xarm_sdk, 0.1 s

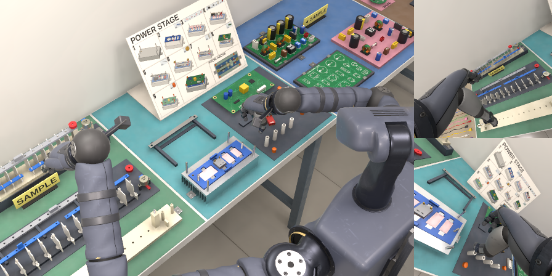R 543 -163 117, 6 -10 -99, 100 4 6, 31, tips 15 15 124, 15 78 126, 6 43 74, -9 40 66, -22 39 59. L 540 420 353, 0 0 -100, -99 -17 0, 96, tips 15 12 123, 21 -106 124, 4 -106 125, -13 -107 122, -28 -104 102. Base. Camera -208 688 1333, 49 -44 -75, -65 -76 1
right.set_servo_cartesian([543.2, -163.2, 117.2, 176.8, 5.7, 92.1])
right.set_gripper_position(272)
right.move_thumb(14.6, 15.0, 124.2)
right.move_index(15.0, 78.1, 125.6)
right.move_middle(6.1, 43.3, 73.8)
right.move_ring(-9.5, 40.1, 66.0)
right.move_little(-21.6, 39.4, 58.9)
left.set_servo_cartesian([539.7, 420.0, 353.0, -180.0, 0.0, -80.4])
left.set_gripper_position(850)
left.move_thumb(15.1, 12.0, 123.1)
left.move_index(21.1, -105.7, 124.2)
left.move_middle(4.0, -106.2, 125.3)
left.move_ring(-12.5, -106.9, 121.5)
left.move_little(-28.1, -104.4, 102.2)
base.move(0.0, 0.0, 0.0)

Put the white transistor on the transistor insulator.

right.set_servo_cartesian([547.8, -218.1, 117.0, 177.6, 4.4, 92.2])
right.set_gripper_position(267)
right.move_thumb(14.6, 16.0, 124.2)
right.move_index(15.1, 78.2, 125.3)
right.move_middle(6.0, 43.3, 73.9)
right.move_ring(-9.6, 40.0, 66.1)
right.move_little(-20.6, 39.5, 59.9)
left.set_servo_cartesian([539.6, 420.5, 352.8, -180.0, 0.1, -80.4])
